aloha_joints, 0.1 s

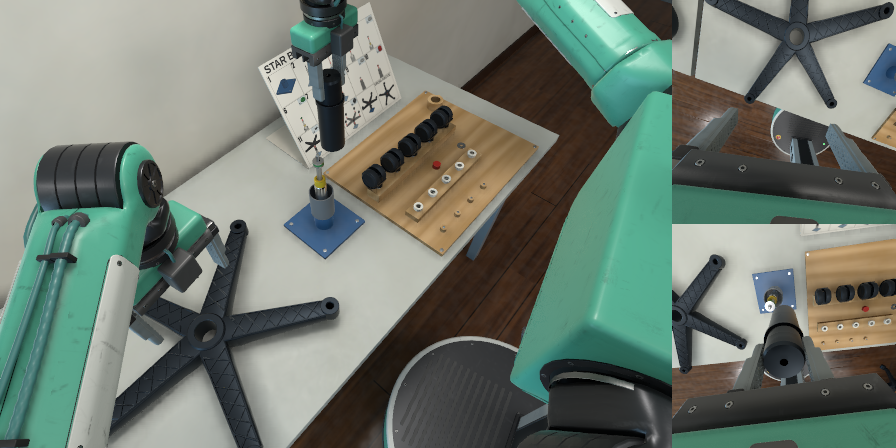R joints 106 36 -88 96 -75 100 -110, 586 -155 402, -1 0 -100, -14 -99 0, 45. L joints 111 54 -94 110 106 -98 56, 529 270 385, 0 0 -100, 0 -100 0, 110. Torso joints 621. Base. Camera 243 350 843, 32 -47 -82, -85 -52 -3
[1.937, 0.946, -1.638, 1.914, 1.849, -1.714, 0.982, 1.00, 1.850, 0.622, -1.531, 1.674, -1.312, 1.749, -1.917, 0.41, 0.621, 0.000, 0.000, 0.000]

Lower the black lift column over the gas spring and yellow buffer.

[1.938, 0.945, -1.638, 1.916, 1.850, -1.714, 0.984, 1.00, 1.844, 0.554, -1.535, 1.597, -1.330, 1.736, -1.964, 0.32, 0.622, 0.000, 0.000, 0.000]
